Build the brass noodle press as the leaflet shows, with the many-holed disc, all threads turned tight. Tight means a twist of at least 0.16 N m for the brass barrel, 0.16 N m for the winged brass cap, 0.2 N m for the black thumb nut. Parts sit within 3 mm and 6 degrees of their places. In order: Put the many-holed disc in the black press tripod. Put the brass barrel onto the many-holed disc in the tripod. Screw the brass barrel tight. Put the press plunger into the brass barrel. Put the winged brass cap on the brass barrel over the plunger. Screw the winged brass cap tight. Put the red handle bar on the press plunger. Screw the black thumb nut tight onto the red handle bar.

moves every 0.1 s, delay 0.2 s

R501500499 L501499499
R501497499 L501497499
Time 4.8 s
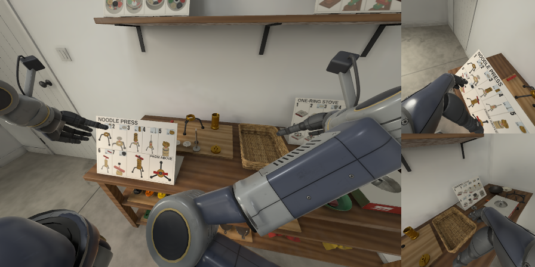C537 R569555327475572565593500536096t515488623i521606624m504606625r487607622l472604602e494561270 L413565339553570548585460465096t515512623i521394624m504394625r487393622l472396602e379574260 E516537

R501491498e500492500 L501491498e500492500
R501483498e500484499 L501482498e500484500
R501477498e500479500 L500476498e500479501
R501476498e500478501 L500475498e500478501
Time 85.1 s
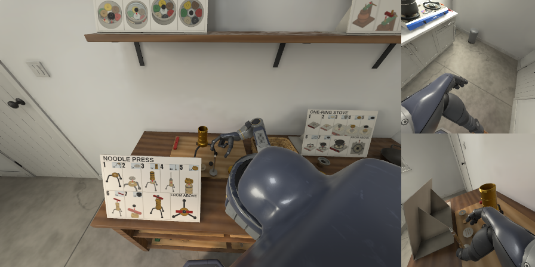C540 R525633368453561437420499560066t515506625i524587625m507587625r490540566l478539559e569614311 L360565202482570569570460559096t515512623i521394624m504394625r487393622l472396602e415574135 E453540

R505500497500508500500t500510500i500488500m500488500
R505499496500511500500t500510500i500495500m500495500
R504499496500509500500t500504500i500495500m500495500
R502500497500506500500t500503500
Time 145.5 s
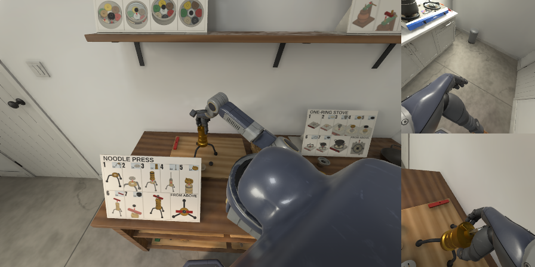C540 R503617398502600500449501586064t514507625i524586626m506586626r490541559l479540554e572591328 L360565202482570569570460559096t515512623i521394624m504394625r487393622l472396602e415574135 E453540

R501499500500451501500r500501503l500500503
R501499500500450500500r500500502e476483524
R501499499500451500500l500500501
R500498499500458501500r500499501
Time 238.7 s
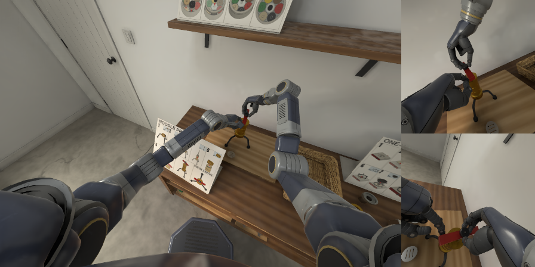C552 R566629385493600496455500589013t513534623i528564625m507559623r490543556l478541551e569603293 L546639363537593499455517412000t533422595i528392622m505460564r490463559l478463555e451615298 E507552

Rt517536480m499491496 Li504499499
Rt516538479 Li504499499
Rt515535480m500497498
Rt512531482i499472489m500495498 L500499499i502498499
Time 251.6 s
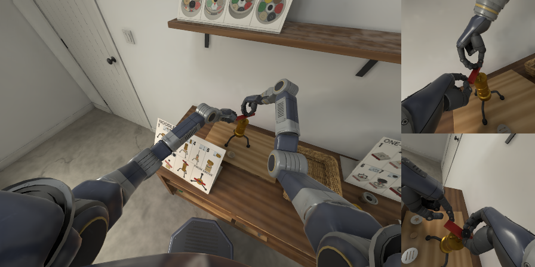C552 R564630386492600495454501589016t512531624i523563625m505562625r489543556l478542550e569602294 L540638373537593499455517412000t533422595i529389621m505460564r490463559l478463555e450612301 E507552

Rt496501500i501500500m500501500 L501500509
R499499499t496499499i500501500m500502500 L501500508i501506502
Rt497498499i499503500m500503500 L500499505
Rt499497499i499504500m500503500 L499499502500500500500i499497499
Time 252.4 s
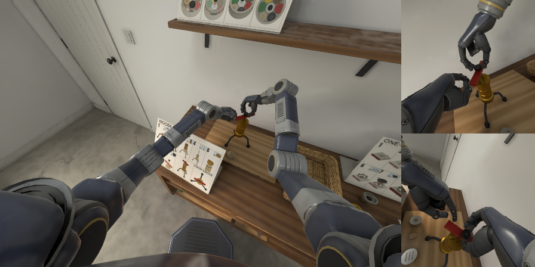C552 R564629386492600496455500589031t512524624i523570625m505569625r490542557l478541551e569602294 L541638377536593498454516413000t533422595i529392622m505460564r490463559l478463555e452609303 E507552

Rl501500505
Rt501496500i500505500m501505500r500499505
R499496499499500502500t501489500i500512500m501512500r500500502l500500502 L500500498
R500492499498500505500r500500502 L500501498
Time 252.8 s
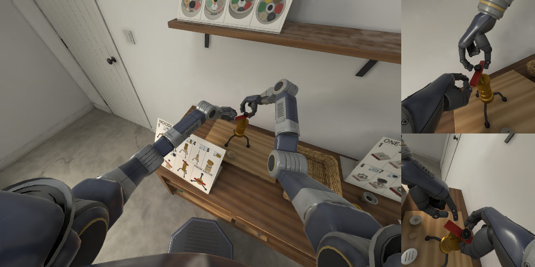C552 R564630386492600496455501589037t514520624i524572625m506573625r490541563l479540557e569602294 L541638377536593498454516413000t533422595i529390622m505460564r490463559l478463555e452609303 E507552

R501487499495500510500l500500501 L500501499
R502483498493500513500 L500500498
R504479491492500515500 L501499492
R506478482492500517500 L502499485
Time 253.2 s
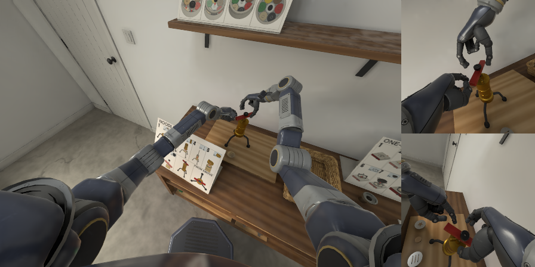C552 R564626387482598490455501589059t515510624i524584625m507584625r490540566l478539559e570598297 L541639377536593498454516413000t533422595i529390622m505460564r490463559l478463555e452609303 E507552

R508482471492500517500 L504499483
R510487463491500517500 L505499484
R510492463491500517500 L507499485
R509495468491500517500 L508499486
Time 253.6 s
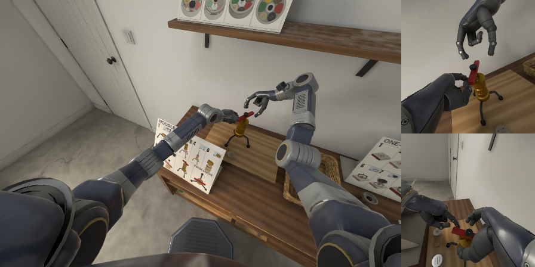C552 R566617377458588479455500589060t515509624i524584625m507584625r490540566l478539559e574594298 L543639371537593498454516413000t533422595i529390622m505460564r490463559l478463555e452612301 E507552

R507497474491500517500 L509500487
R505499479492499515500 L510500489
R503499485494499511500 L511499490
R501499491496500507500 L512499490
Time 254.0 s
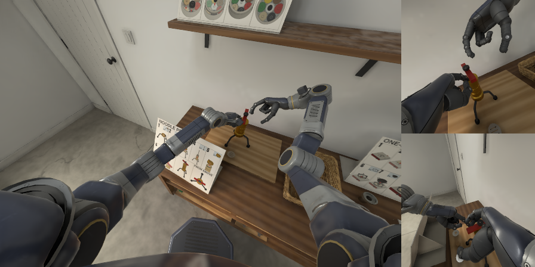C552 R570615364438572469455500589060t515509624i524584625m507584625r490540566l478539559e577598294 L547639366536593498454516413000t533422595i529390622m505460564r490463559l478463555e452613299 E507552

R500499495 L513499492i500500499
L513499494
L510499497e506494505
L506499498i500499500
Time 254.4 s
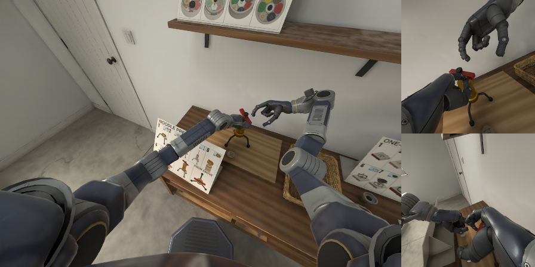C552 R570615361432564465455500589060t515509624i524584625m507584625r490540566l478539559e579599293 L553639363536593498454516413000t533422595i529391621m505460564r490463559l478463555e456613299 E507552

hold
hold
L499499499
hold
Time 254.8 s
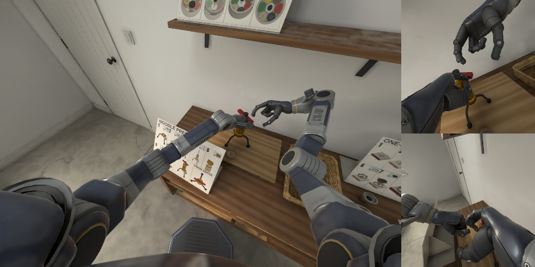C552 R570615361432564465455500589060t515509624i524584625m507584625r490540566l478539559e579599293 L555639362536593498454516413000t533422595i529390621m505460564r490463559l478463555e457612300 E507552

hold
hold
L498499500
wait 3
L496495496499500499500
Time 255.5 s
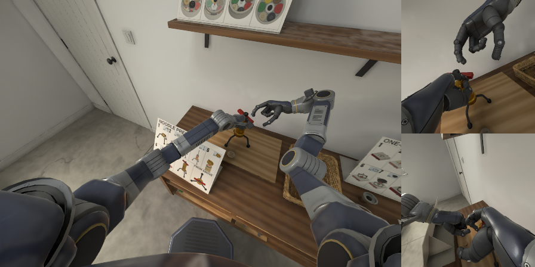C552 R570615361432564465455500589060t515509624i524584625m507584625r490540566l478539559e579599293 L555639363536593498454516413000t533422595i529390621m505460564r490463559l478463555e457612300 E507552

L492490494497500497500
L482485491494501495500
L472481488491501493500
L460481486488501491500
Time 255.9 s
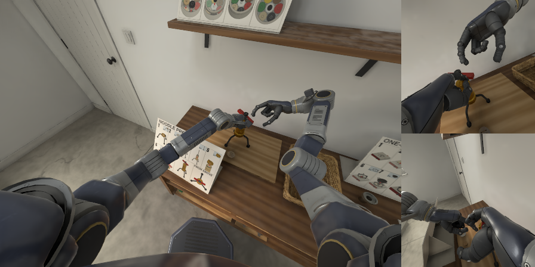C552 R570615361432564465455500589060t515509624i524584625m507584625r490540566l478539559e579599293 L553636361539592495454515412000t533422595i529390621m505460564r490463559l478463555e456613300 E507552

L452484485486502489500
L454488486487502490500
L461492489489502492500
L472495492492501494500
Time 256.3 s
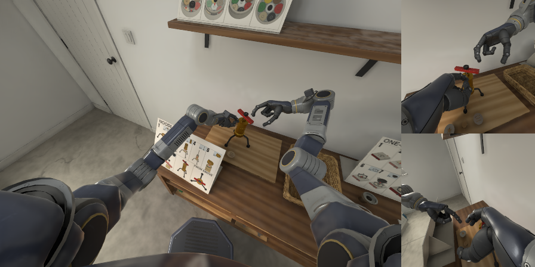C552 R570615361432564465455500589060t515509624i524584625m507584625r490540566l478539559e579599293 L536629355551583479454506411000t533422595i529390621m505460564r490463559l478463555e445618294 E507552

L483497495495501497500e491501496
L492499497497501499500e494498501
hold
hold
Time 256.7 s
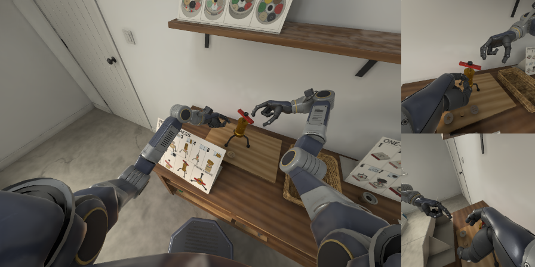C552 R570615361432564465455500589060t515509624i524584625m507584625r490540566l478539559e579599293 L526626352557577471453501411000t533422595i529390621m505460564r490463559l478463555e440621289 E507552

hold
hold
hold
hold
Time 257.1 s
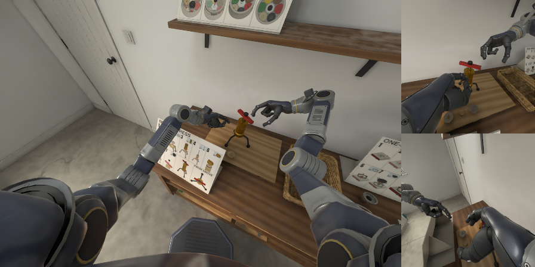C552 R570615361432564465455500589060t515509624i524584625m507584625r490540566l478539559e579599293 L526627352557576470453500412000t533422595i529390621m505460564r490463559l478463555e439621289 E507552

hold
hold
hold
hold
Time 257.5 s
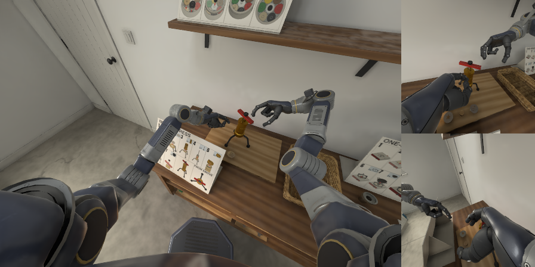C552 R570615361432564465455500589060t515509624i524584625m507584625r490540566l478539559e579599293 L526627352557576470453500412000t533422595i529390621m505460564r490463559l478463555e439621289 E507552

done
